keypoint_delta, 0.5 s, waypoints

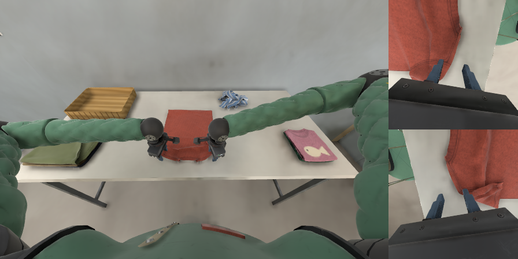R 93 574 341, -2 100 8, -27 -8 96, 46. L -158 574 344, 1 100 8, -27 8 -96, 46. Base. Head 0 48. Camera 1423, 0 75 66, 100 0 0

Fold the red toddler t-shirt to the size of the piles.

R546427547516496462530505508 L438428545485494461471505505 B500500500 E500500
